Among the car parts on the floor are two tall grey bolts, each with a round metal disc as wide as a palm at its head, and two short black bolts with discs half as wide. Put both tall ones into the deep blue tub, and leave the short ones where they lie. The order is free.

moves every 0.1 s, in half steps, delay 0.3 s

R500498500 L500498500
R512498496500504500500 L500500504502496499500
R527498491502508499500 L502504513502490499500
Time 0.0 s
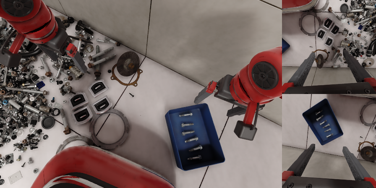C573 R551611275500600500408500539080e566549229 L453608304500600500408500539080e414546276

R556498483501516497500 L503508523505480497500e509520504
R587498476503524496500e534504460 L506514538508470498500e519532506
R613498467504534496500e540508451 L505520549510462497500e521540507
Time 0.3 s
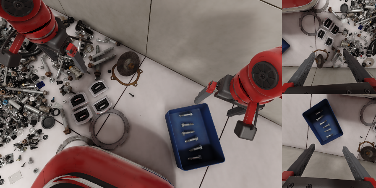C573 R551611275500600500408500539080e566549229 L453609304500600500408500539080e414546276

R633498457504540496500e545510439 L507526559511454495500
R639498443506544495500e546510427 L507528563511450495500
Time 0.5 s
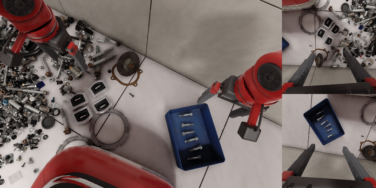C573 R554611274500600500409500542080e567549227 L453609306501600500406500535080e414547277

R639498430506544495500e545508421 L508528565512448494500
R634498414505546493500e539510409 L507528566512448492500
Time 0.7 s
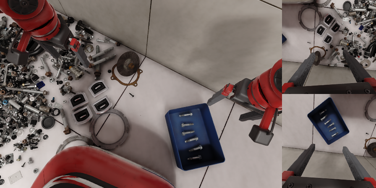C573 R561611272501600501413501548080e570549224 L454611309501600503404500527080e415550277

R625500401506546495500e535508401 L507528566512448492500
R610500395506544495500e525514400 L504528565513448491500e520528508
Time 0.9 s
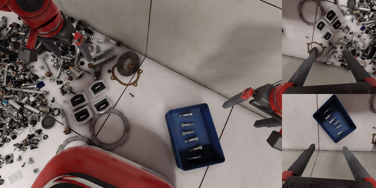C573 R571611269502600502418501558080e573550219 L454613314502600505401501515080e417552278

R595500396506540495500e518512403 L498530564511448490465
R577498409504534496500 L493530562512448489500
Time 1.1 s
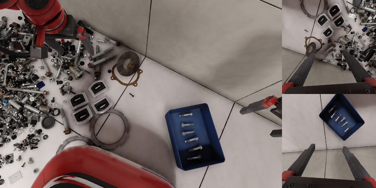C573 R582611263504600503426501567080e577550213 L455615318503600508400502501080e419553279

R558498428503526496500 L488530560512448487500
R538498452502518499500 L482528558512448487500
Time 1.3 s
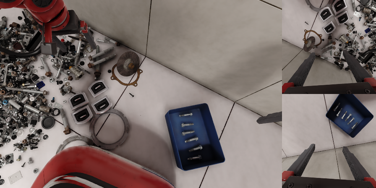C573 R591611255506600504434501575080e579551205 L455618324504599511401505488080e420555280

L479528556512448487500
R510498488 L473528554511448486500
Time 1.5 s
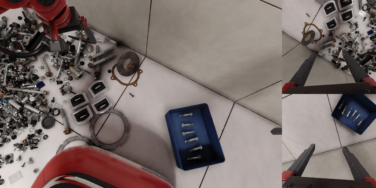C573 R597611248507600505442500581080e580552198 L455620328505599514404508475069e422557280

L470530551511448486500
L464528549511448486500
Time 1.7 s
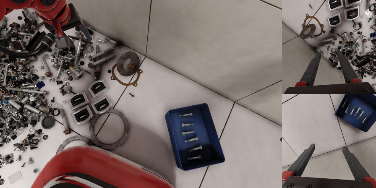C573 R601611243508600505447500585080e581552194 L454622333505598517408512462045e422559281

L459528548510448484500
L454528546510448484500
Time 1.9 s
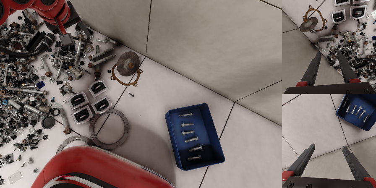C573 R602611242508600505448500586080e581552193 L452625337506598520415516450045e422561281

L452526547511448481500
L450528543511450481500
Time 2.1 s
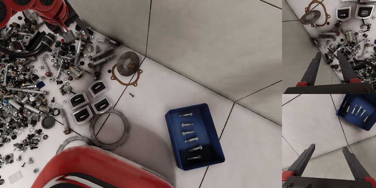C573 R602611242508600505448500586080e581552193 L450627341507597523422520440045e422562281

L450528543510450479500
L452526542508452480500
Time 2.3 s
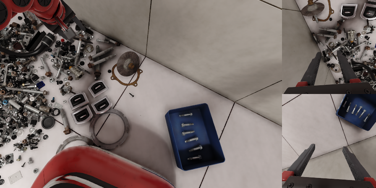C573 R602611242508600505448500586080e581552193 L447629344508596526432524431045e422564281

L455524539508454480500
L461518533508462485500
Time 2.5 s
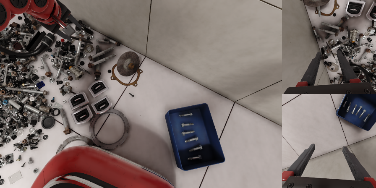C573 R602611242508600505448500586080e581552193 L443632347509595529443529423045e420565281

L470514524505472488500
L479508515504482491500
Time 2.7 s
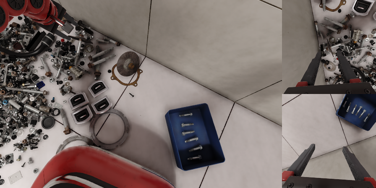C573 R602611242508600505448500586080e581552193 L439634350510594532455533417045e420567281

hold
L496500504
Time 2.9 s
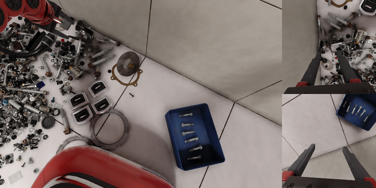C573 R602611242508600505448500586080e581552193 L436636353510593535466536413045e419568281

hold
L500498500500498500500
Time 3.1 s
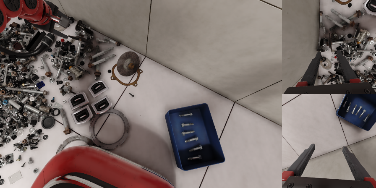C573 R602611242508600505448500586080e581552193 L434637355511593536472538412045e419569281

hold
hold
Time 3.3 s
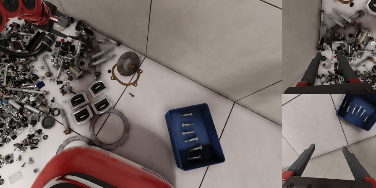C573 R602611242508600505448500586080e581552193 L434637355511592537474539411045e418569281

L500498500
hold
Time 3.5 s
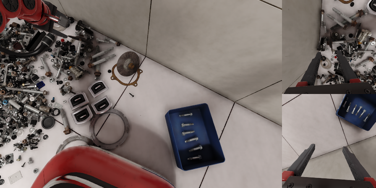C573 R602611242508600505448500586080e581552193 L434637355511592537474539411045e419569281

hold
hold
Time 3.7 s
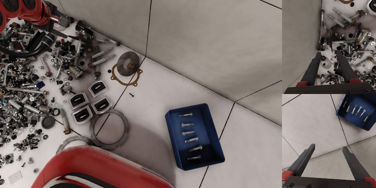C573 R602611242508600505448500586080e581552193 L434637355511592537475539411045e419569281

R499496498 L500496500
hold
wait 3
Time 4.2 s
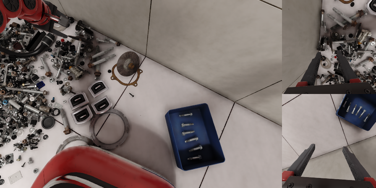C573 R602611242508600505448500586080e581552193 L434637355511592537475539411045e419569281

R500502500 L500502500
R500516500e500518500 L500516500e500516500
R500532500e500534500 L500532500e500532500
R500542500e500544500 L499542498e500542500
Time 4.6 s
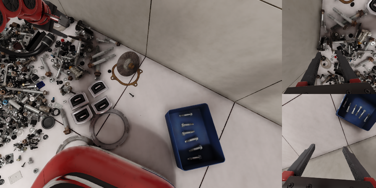C573 R602611242508600505448500586080e581552193 L434637355511592537475539411045e419569281

R500536500e500540500 L500536500e500538500
Le498526501
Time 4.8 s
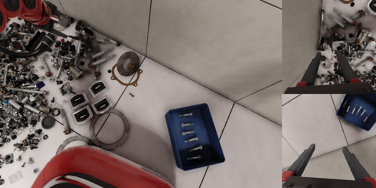C573 R602612242508600505448500586080e581552193 L434638355511592537475539411045e419569281

L500508500
hold
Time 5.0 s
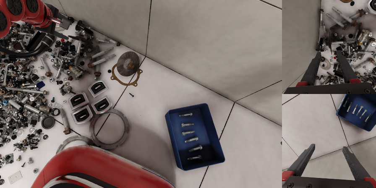C573 R602615242508600505448500586080e581555193 L434641355511592537475539411045e419572281

hold
hold
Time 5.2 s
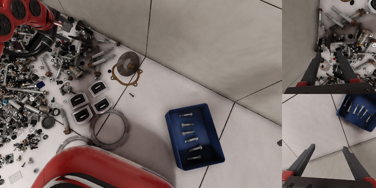C573 R602618242508600505448500586080e581558193 L434644355511592537475539411045e419575281

L501514506
L502530513500502500500
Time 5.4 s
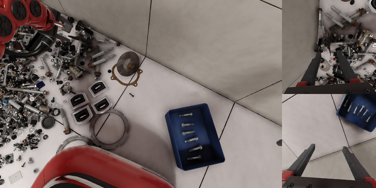C573 R602618242508600505448500586080e581559193 L434644355511592537475539411045e419576281

L503548519
L502558521503502501500
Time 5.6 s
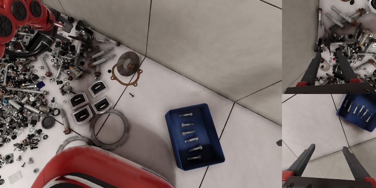C573 R602618242508600505448500586080e581559193 L434644355511592537475539411045e419576281

L503560523503502501500
L505558524
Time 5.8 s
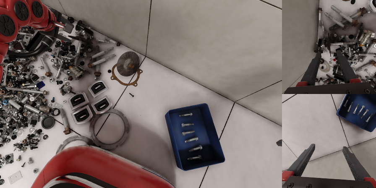C573 R602618242508600505448500586080e581559193 L434646357511592537475539411045e420576282

L506550521
L505544515
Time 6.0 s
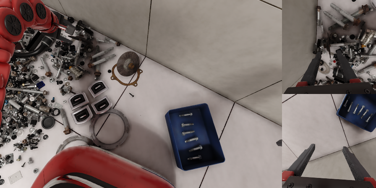C573 R602618242508600505448500586080e581559193 L434651358511592537474539412045e422578284

L505528511
hold
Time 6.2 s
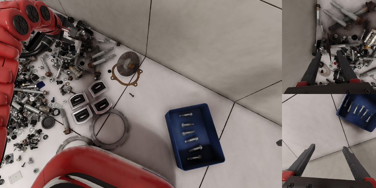C573 R602618242508600505448500586080e581559193 L434656360512592537474539412045e425579286

L501506502
L502502499500500500460
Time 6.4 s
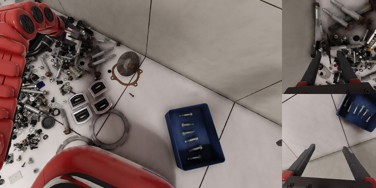C573 R602618242508600505448500586080e581559193 L435659361512592537474539412045e428580288

L502500499500500500460
L500498500500500500460
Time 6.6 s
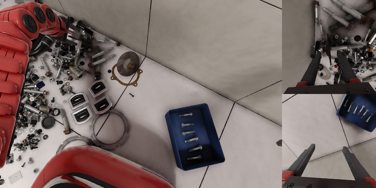C573 R602618242508600505448500586080e581559193 L435660362511592538473539412045e430580289

L500498500500500500469
hold
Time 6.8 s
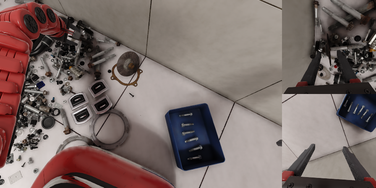C573 R602618242508600505448500586080e581559193 L435660362511592538473539412038e430580289

hold
hold
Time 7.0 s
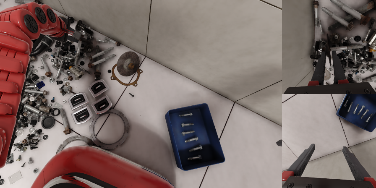C573 R602618242508600505448500586080e581559193 L435661362511592538473539412010e430580289

hold
L500480500
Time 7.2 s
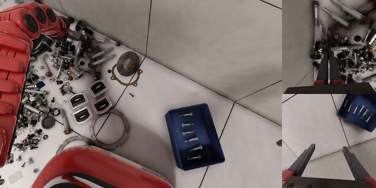C573 R602618242508600505448500586080e581559193 L435661362511592537473539412003e430580290

L500462500
L502438499
L506420495500504500500
L517400485498512501500
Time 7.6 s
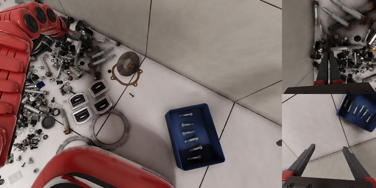C573 R602618242508600505448500586080e581559193 L435660362511592537473539412003e430580290

L533390472495520503500
L552386456493530504500
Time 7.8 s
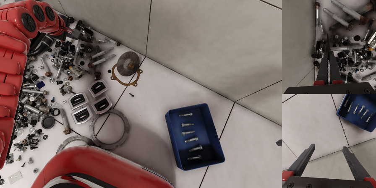C573 R602618242508600505448500586080e581559193 L435657362511592537473539412003e429579289

L570394440491536505500e477454485
L586418423489540505500e487464482
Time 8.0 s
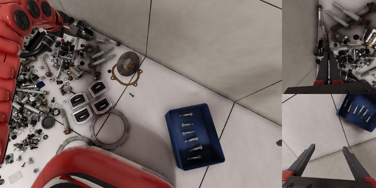C573 R602618242508600505448500586080e581559193 L436651361511592537472538412003e426577287

L602444410491540505500e501478479
L613470400490540503500
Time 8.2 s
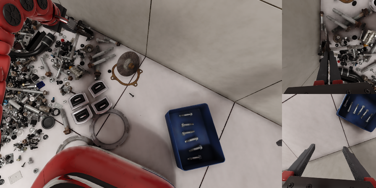C573 R602618242508600505448500586080e581559193 L439642358513593534466536413003e423574286

L617486398490540503500
L618492396489540501500
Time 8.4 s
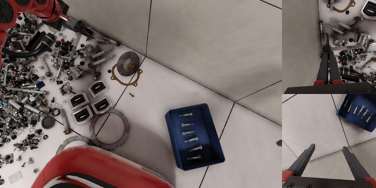C573 R602618242508600505448500586080e581558193 L445635354514594531457534416003e422571285

L621492398491540500500
L619492398491538500500
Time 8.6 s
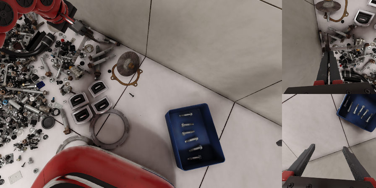C573 R602618242508600505448500586080e581559193 L453632347516595527449531420003e422570283

L622494396493538499500
L620494397492538497500e554512486
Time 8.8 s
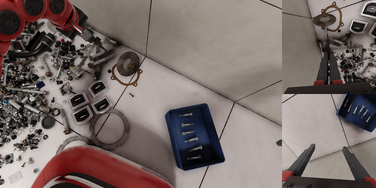C573 R602618242508600505448500586080e581559193 L462632339518596523440529425003e424570281

L621494394492538497500e551500490
L620494397491538496500e553498493
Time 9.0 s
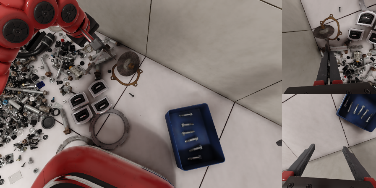C573 R602618242508600505448500586080e581559193 L470632331519596518433527431003e427572280

L620492397494540496500e555488497
L622492396493540495500e562492498
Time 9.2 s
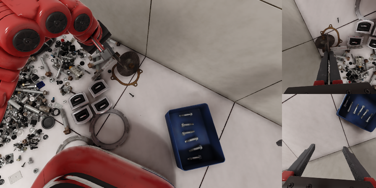C573 R602618242508600505448500586080e581559193 L479632324521597515427526437003e431573278

L620492397495540494500e567498495
L619492395495538494500e576506491
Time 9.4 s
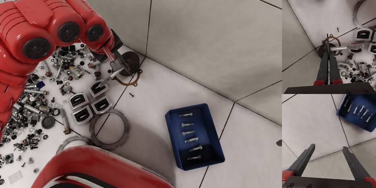C573 R602618242508600505448500586080e581559193 L488632316523597511421525444003e435573278

L618492396495538494500
L618492396494538492500
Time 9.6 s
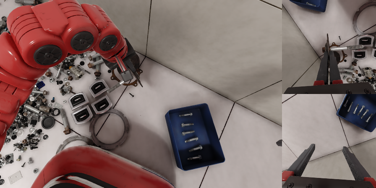C573 R602618242508600505448500586080e581558193 L497631308525597507416525452003e440572277

L619492398494538492500
L620492397495538491500
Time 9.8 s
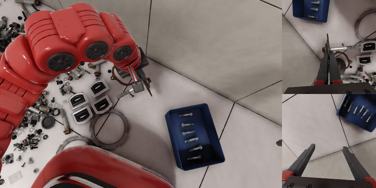C573 R602618242508600505448500586080e581559193 L506631301526596502412525460003e445572277

L619492398495538491500
L619492395495538489500e595508470
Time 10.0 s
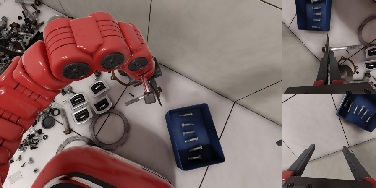C573 R602618242508600505448500586080e581559193 L515631293528596498409526469003e451573276

L618492396495536489500e594504468
L617492394496536488500e594502464
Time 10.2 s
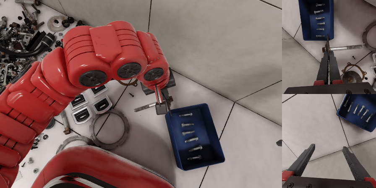C573 R602618242508600505448500586080e581559193 L524631285529596494406527477003e458575274

L614492398496536488500
L607490406498534487500
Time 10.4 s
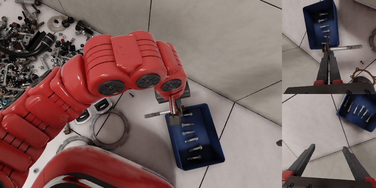C573 R602618242508600505448500586080e581559193 L533631278530595490405529486003e466576272

L596490415496530488500
L575492431497524490500
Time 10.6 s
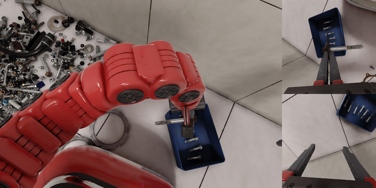C573 R602618242508600505448500586080e581559193 L542631270532594486405531495003e473576269

L555494450498518492500
L534494469
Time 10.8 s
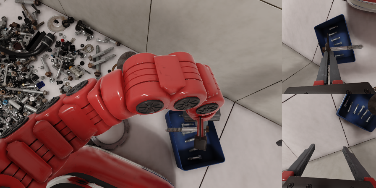C573 R602618242508600505448500586080e581559193 L551630262533593482406534504003e481576266

L519494484
hold
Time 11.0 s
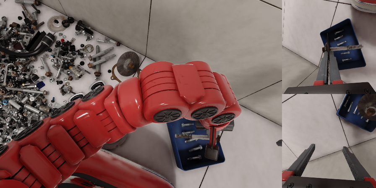C573 R602618242508600505448500586080e581559193 L557630256534592479407537510003e486576263

hold
hold
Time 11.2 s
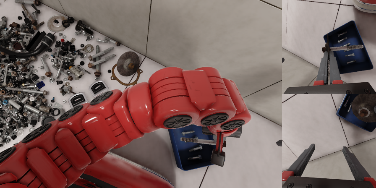C573 R602618242508600505448500586080e581559193 L561630253535591477409538514003e489576261

hold
L498512501
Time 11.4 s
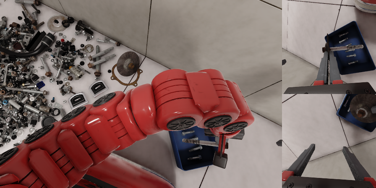C573 R602618242508600505448500586080e581559193 L562630252535591477409539514003e490576261

L498532501
L498560501
